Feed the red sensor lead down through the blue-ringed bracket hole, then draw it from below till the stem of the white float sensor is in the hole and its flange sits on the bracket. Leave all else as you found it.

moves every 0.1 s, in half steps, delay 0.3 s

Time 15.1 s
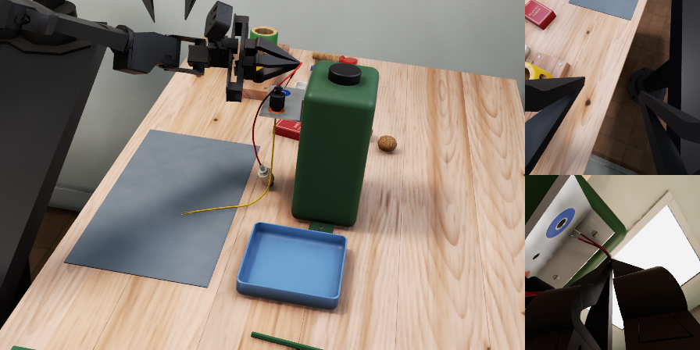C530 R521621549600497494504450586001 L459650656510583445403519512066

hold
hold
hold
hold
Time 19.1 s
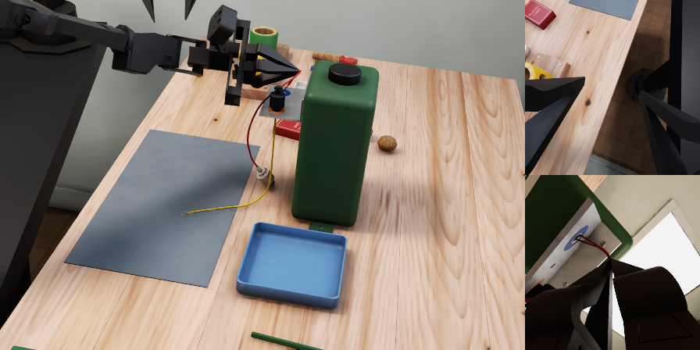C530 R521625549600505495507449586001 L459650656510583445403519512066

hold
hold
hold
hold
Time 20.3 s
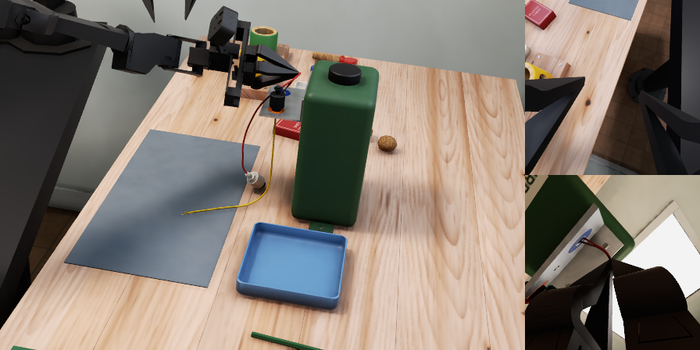C530 R521626549600506495508449586001 L459650656510583445403519512066

hold
hold
hold
hold
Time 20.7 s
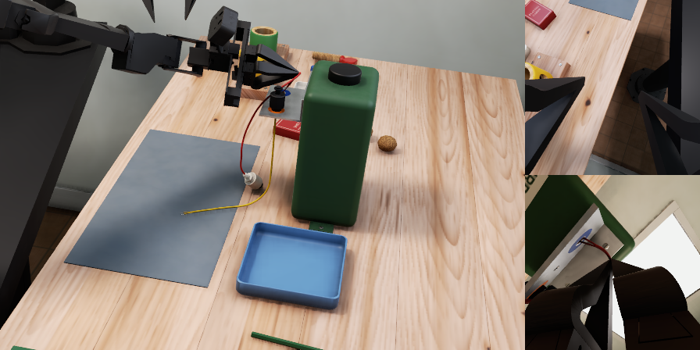C530 R521626549600506495508449586001 L459650656510583445403519512066

hold
hold
hold
hold
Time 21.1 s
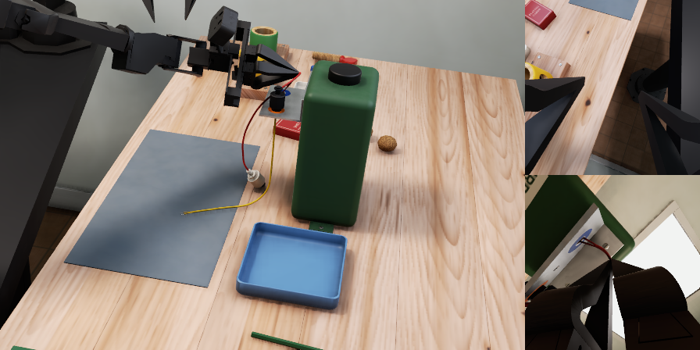C530 R521626549600506495508449586001 L459650656510583445403519512066

hold
hold
hold
hold
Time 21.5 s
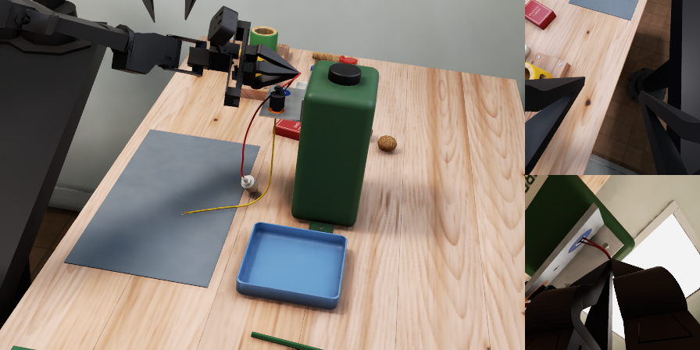C530 R521626549600506495508449586001 L459650656510583445403519512066

hold
hold
hold
hold
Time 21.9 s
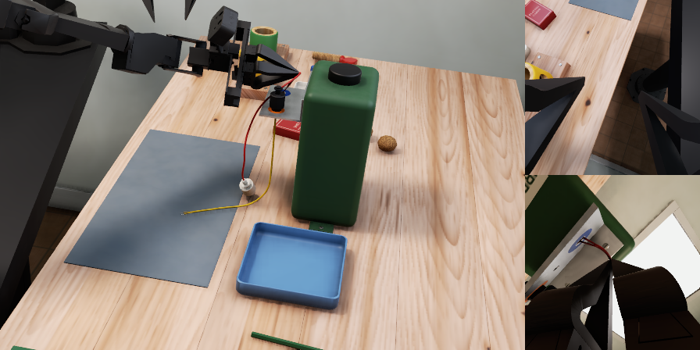C530 R521626549600506495508449586001 L459650656510583445403519512066

hold
hold
hold
hold
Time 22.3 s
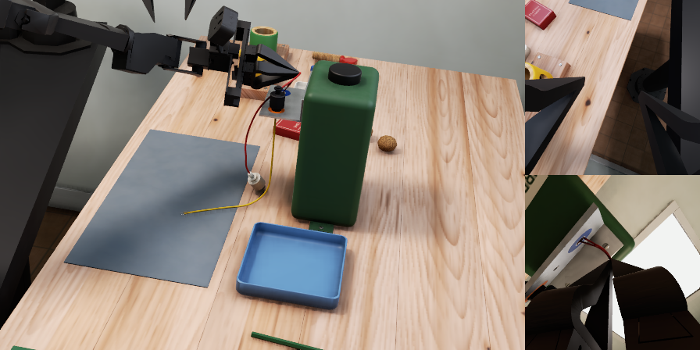C530 R521626549600506495508449586001 L459650656510583445403519512066

R492460499498500494500
R487460500490498497500
R482466499482498499500
R478472502476496501500
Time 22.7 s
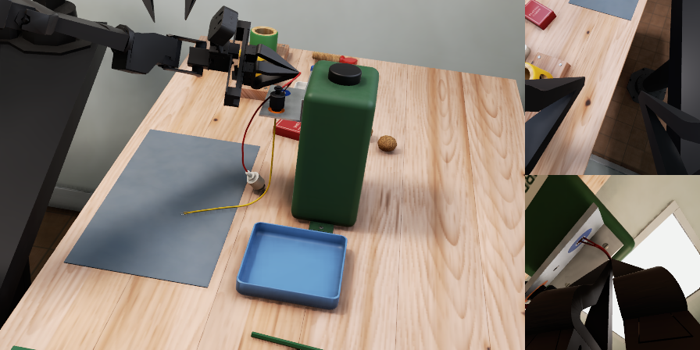C530 R521626549600506495508450586001 L459650656510583445403519512066

R477478503471496502500
R477480503470496504500
R480478503474496503500
R483474501481496502500
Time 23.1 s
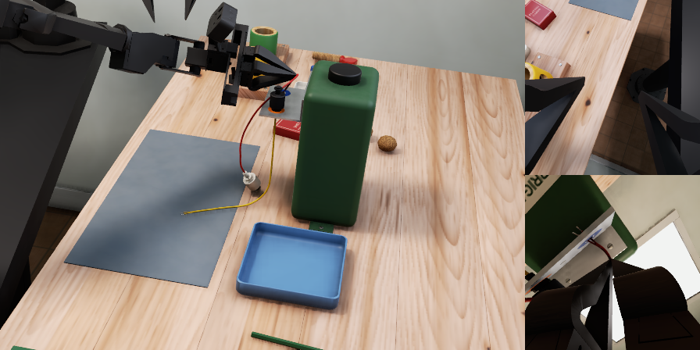C530 R520627549599508495508463593001 L459650656510583445403519512066

R486470501
R490466500
hold
hold
